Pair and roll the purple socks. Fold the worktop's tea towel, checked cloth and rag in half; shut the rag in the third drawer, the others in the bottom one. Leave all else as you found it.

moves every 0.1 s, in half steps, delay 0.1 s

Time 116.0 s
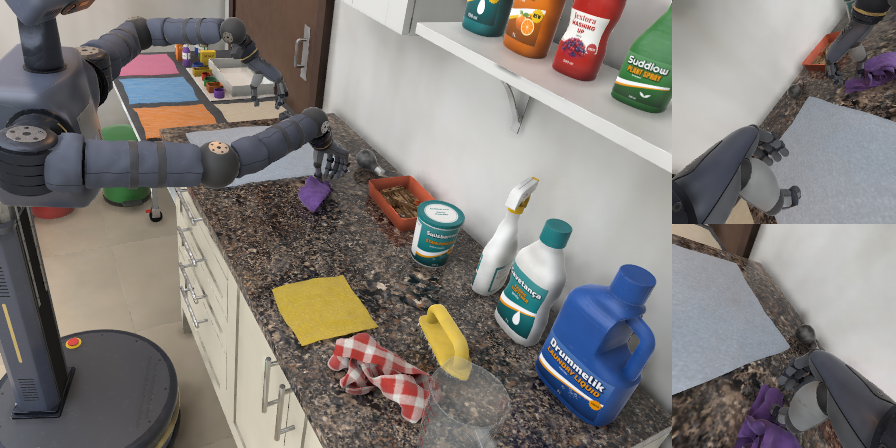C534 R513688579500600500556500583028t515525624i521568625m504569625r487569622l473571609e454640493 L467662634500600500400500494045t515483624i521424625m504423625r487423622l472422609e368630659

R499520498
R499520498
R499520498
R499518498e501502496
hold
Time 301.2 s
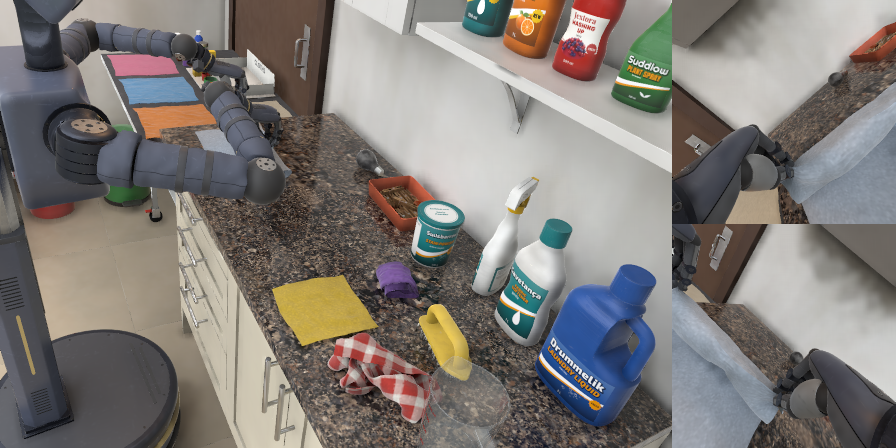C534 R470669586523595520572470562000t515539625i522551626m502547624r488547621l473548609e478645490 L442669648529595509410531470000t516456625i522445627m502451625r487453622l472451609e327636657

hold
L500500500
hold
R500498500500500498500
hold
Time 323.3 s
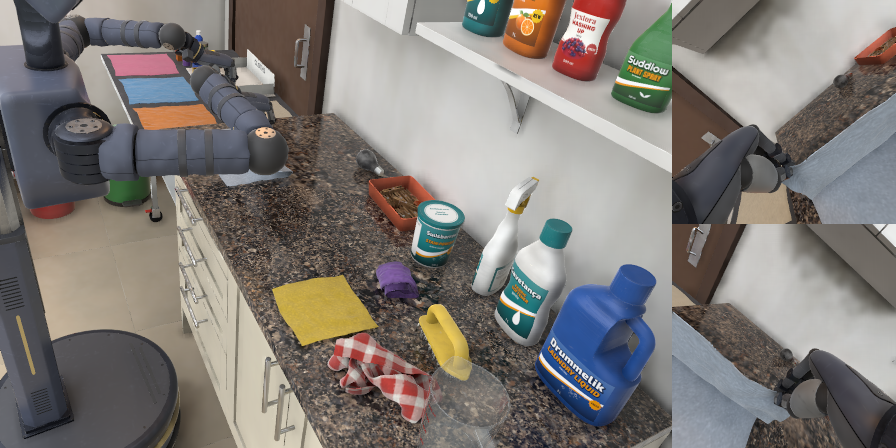C534 R468660586526595517580469552000t515541625i521551626m504549625r487547622l472549609e478630496 L437660649529595511411531466000t516454623i523447626m502454625r487453622l472451610e324633657

hold
hold
hold
hold
R491510494500500498500 L487512495500500498500
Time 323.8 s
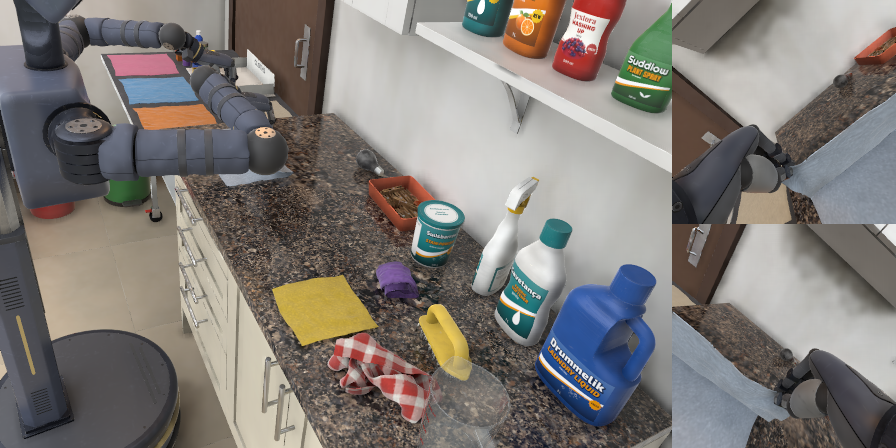C534 R467660586526595517580469552000t515541625i521551626m504549625r487547622l472549609e478630496 L437660648529595511411531466000t516454623i523447626m502454625r487453622l472451610e324633657

R482522490501498496500 L478522489501502496500
R478528487501498496500 L474528488501502496500
R478528487501498496500 L474528488501502496500
R480528487503498497500 L476528488501502496500
R480528487 L476530488501504496500
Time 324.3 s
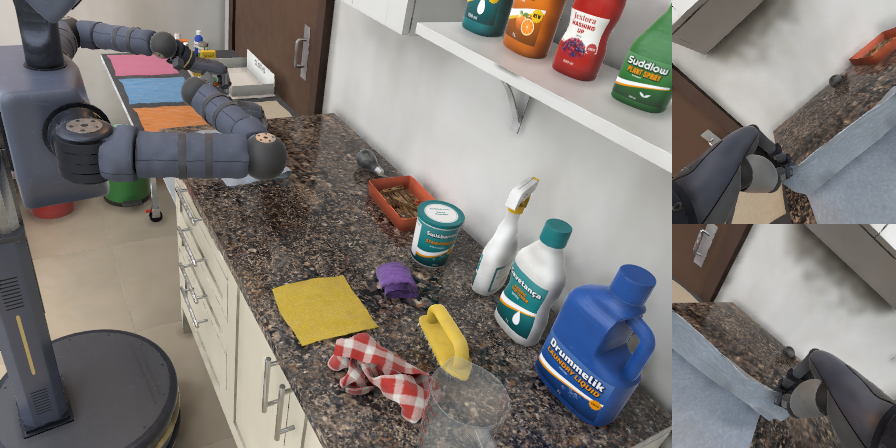C534 R462667583529594520578465552000t514541625i521551626m504549625r487547622l472549609e478634495 L431667645533594512412535468000t516454623i523447626m502454625r487453622l472451610e316635655

R480528487500498498500 L474528488
R478526487501498496500 L474528488500504498500
R478528487503498497500e500510500 L476530488501504496500
R480530487503496497500 L476530488501504496500
R480528487 L474528488503504497500
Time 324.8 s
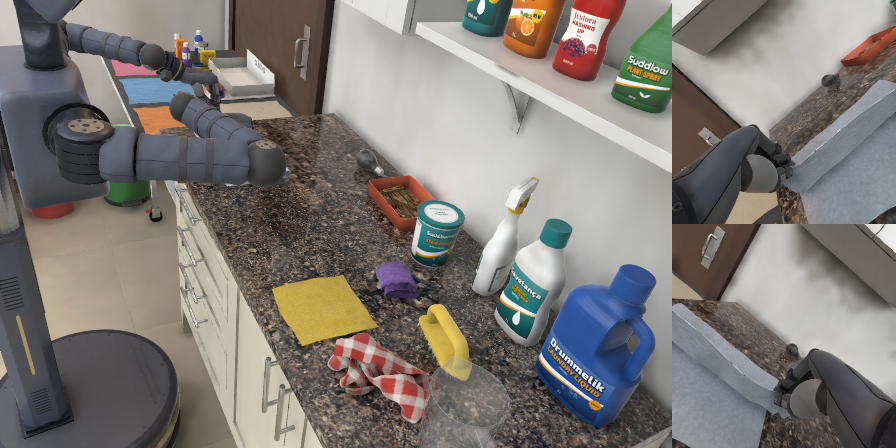C534 R458673580531593522576462553000t514541625i521551626m504549625r487547622l472549609e478637496 L426673642536593511412538471000t516454623i523447626m502454625r487453622l472451610e310636654

R480528487501498496500 L474528488503504497500
R478528487501498496500 L476530488501504496500
R480530487501496496500 L476530488501504496500
R482530488 L476530488500504498500
R482530488502498499500 L478530489500504498500
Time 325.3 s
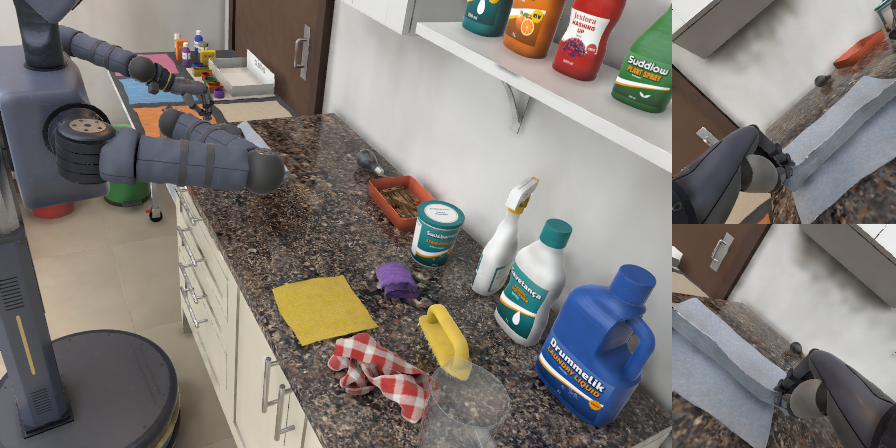C534 R452681577533591525573459555000t514541625i521551626m504549625r487547622l472549609e477643496 L420681639540591511412542476000t516454623i523447626m502454625r487453622l472451610e302635650

R484532490503498497500 L479532491501502496500
R486534490501498496500e497516505 L481534492501502496500
R486534490501498496500 L481536492501502496500
R487532493503498497500 L483532494501502496500
R491522494 L489522495
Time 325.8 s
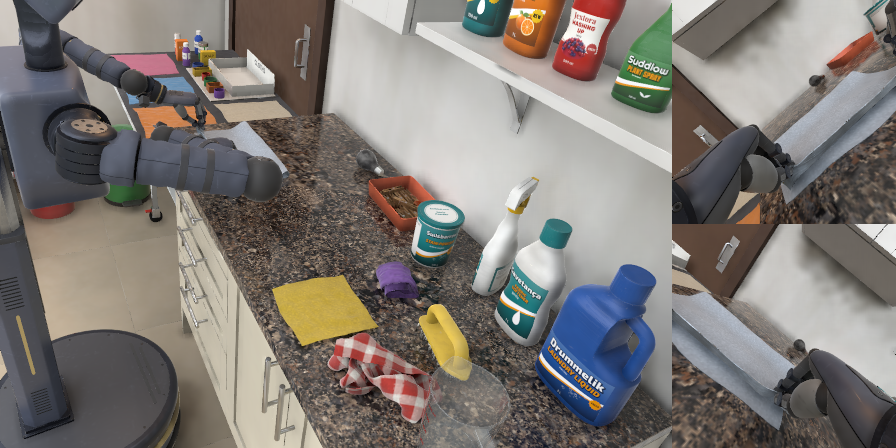C534 R448689575535589528571455555000t514541625i521551626m504549625r487547622l472549609e476648497 L415689637544589511414545478000t516454623i523447626m502454625r487453622l472451610e299635649

hold
hold
hold
R500500498i498479490 L500500502t504470483i496522490m503509495
R500498498t504525488i499489495m501499498r499506501l499505501 L500498500t502481490i498511496m502502497r500494501l499494501
R502498499498500501500t501500497i500507500m500514501r499516501l498518502 L500498500500500502500t500507500i499495499m500486501r499486501l498485501
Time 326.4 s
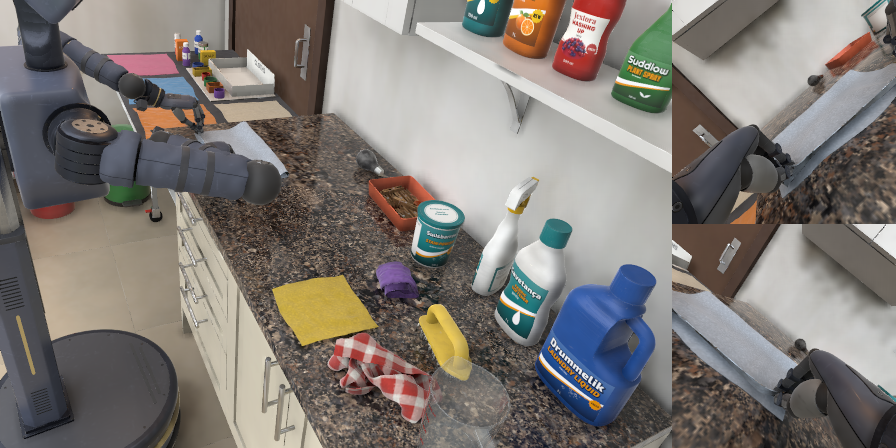C534 R447690575535589528570455555000t515541625i521551626m504549625r487547622l472549609e476649497 L415690636544589511414545478000t516454623i523447626m502454625r487453622l472451610e299635649

R502498499t500479500i500524501m500525501r499523500l499524501 L500498500499500504500t500522502i499484500m501473501r499475502l500473500
R502498500497500503500t500474500i499521500m500523501r500524500l501522499 L500498500499500504500t499530502i498479499m501473501r500476500l501478499
R500496500497500503500t500476501i500517499m500516500r501514499 L500496498499500504500t499527501i498482499m502482499r501485499
R498496500497500503500t500490500i500508499r501508499l502507499 L500496498499500504500t499513499i499489499m501492499r501493498l501493499
R498498500497500503500i500503499m500502500 L499498498499500506500t500503499m500498499
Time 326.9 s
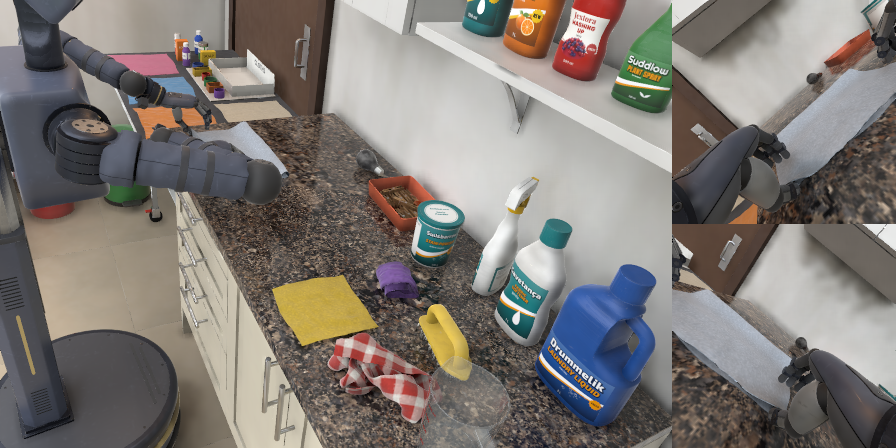C534 R448689574533590526572457555042t515518624i521574626m504576626r487575622l472576609e476648497 L415689636541591511412543478042t515482625i521426626m504425625r487425622l472424610e299635649

R498498500495500503500 L499498498497500505500i501499500
R498496500497500503500 L499496498497500503500
R498496500497498505500 L498496500499500504500
R498496500 L498496500499500504500
R498496500497500503500 L500494500499500504500
